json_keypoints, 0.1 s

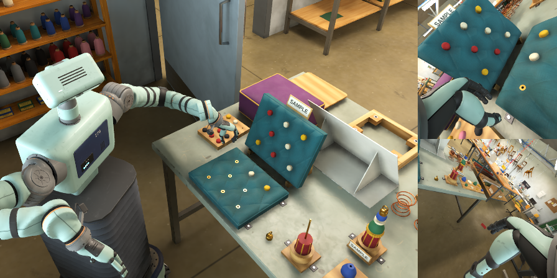R 403 -354 312, 0 0 -100, 100 0 0, 81, tips 13 -10 103, 18 89 104, 3 90 105. L 434 447 90, 1 0 -100, -79 -61 -1, 31, tips 13 -18 105, 18 -61 106, 4 -61 105. Base. Camera 863 -737 1255, -30 67 -68, 92 40 -1
{"right": {"points": [403.5, -354.4, 432.0, 352.9, -354.1, 312.1, 453.5, -354.1, 311.8], "thumb": [12.6, -10.3, 103.3], "index": [17.8, 89.0, 104.3], "middle": [3.4, 89.6, 105.3]}, "left": {"points": [433.2, 447.6, 210.0, 414.5, 432.1, 89.8, 454.5, 462.9, 90.2], "thumb": [13.1, -17.8, 104.7], "index": [17.8, -60.9, 105.6], "middle": [3.6, -60.9, 105.2]}, "base": [0.0, 0.0, 0.000]}

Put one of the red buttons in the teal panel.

{"right": {"points": [402.8, -354.5, 432.0, 352.2, -354.1, 312.2, 452.8, -354.2, 311.9]}, "left": {"points": [394.8, 473.9, 204.6, 375.6, 457.2, 84.6, 413.9, 490.4, 84.5], "thumb": [13.2, -17.7, 104.7], "index": [17.7, -60.9, 105.7], "middle": [3.6, -60.1, 105.1]}, "base": [0.0, -0.1, 0.000]}
